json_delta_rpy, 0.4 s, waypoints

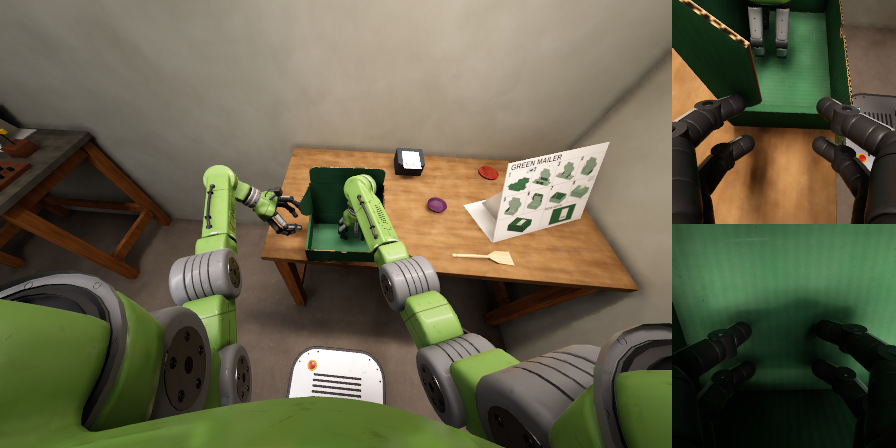R 565 -22 17, 1 0 -100, -4 100 0, 49, tips 18 -32 146, 18 32 146, -18 31 146, -18 -33 146. L 529 181 131, 5 -71 -70, -100 -7 0, 55, tips 18 33 147, 18 -38 147, -18 -33 147, -18 33 147. Base. Camera 100 8 757, 56 5 -83, 9 -100 0

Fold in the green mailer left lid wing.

{"right": {"position": {"x": -3.1, "y": -2.5, "z": -14.3}, "rotation": {"roll": -0.2, "pitch": 0.4, "yaw": -0.2}, "grip": 0.41, "thumb": {"thumb_x": 0.9, "thumb_y": -0.9, "thumb_z": 0.9}, "index": {"index_x": 0.0, "index_y": 1.2, "index_z": 1.7}, "middle": {"middle_x": 0.0, "middle_y": 4.0, "middle_z": 2.0}, "ring": {"ring_x": 0.0, "ring_y": 0.0, "ring_z": 2.0}}, "left": {"position": {"x": 5.8, "y": -52.7, "z": 4.8}, "rotation": {"roll": -0.1, "pitch": 0.3, "yaw": 14.3}, "grip": 0.36, "thumb": {"thumb_x": 0.3, "thumb_y": 0.4, "thumb_z": -0.6}, "index": {"index_x": 0.0, "index_y": 9.1, "index_z": -1.3}, "middle": {"middle_x": 0.0, "middle_y": 0.6, "middle_z": 0.8}, "ring": {"ring_x": 0.0, "ring_y": 0.0, "ring_z": 0.7}}, "base": {"forward": -0.2, "left": -0.1, "turn_left": 0.0}}
